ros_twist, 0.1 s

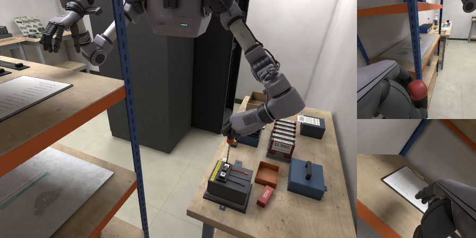R 536 -224 543, 26 -2 -97, 96 5 26, 96, tips 15 -12 123, 26 105 124, 5 106 125, -16 106 122, -40 102 103. L 442 393 291, -39 -32 -86, -59 81 -3, 24, tips 15 -26 124, 22 -66 125, 5 -65 125, -12 -43 56, -28 -41 51. Base. Camera 1144 476 755, -79 -33 -52, -39 92 0

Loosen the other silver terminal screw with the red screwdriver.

right_twist: {linear: {x: 0.000, y: 0.000, z: 0.000}, angular: {x: 0.00, y: 0.00, z: 0.00}}
right_gripper: {position: 0.096}
right_thumb: {thumb_x: 0.000, thumb_y: 0.000, thumb_z: 0.000}
right_index: {index_x: 0.000, index_y: 0.000, index_z: 0.000}
right_middle: {middle_x: 0.000, middle_y: 0.000, middle_z: 0.000}
right_ring: {ring_x: 0.000, ring_y: 0.000, ring_z: 0.000}
right_little: {little_x: 0.000, little_y: 0.000, little_z: 0.000}
left_twist: {linear: {x: -0.001, y: 0.003, z: 0.004}, angular: {x: 0.02, y: 0.01, z: -0.02}}
left_gripper: {position: 0.009}
left_thumb: {thumb_x: 0.000, thumb_y: 0.000, thumb_z: 0.000}
left_index: {index_x: 0.000, index_y: 0.000, index_z: 0.000}
left_middle: {middle_x: 0.000, middle_y: 0.000, middle_z: 0.000}
left_ring: {ring_x: 0.000, ring_y: 0.000, ring_z: 0.000}
left_little: {little_x: 0.000, little_y: 0.000, little_z: 0.000}
cmd_vel: {linear: {x: 0.000, y: 0.000}, angular: {z: 0.00}}
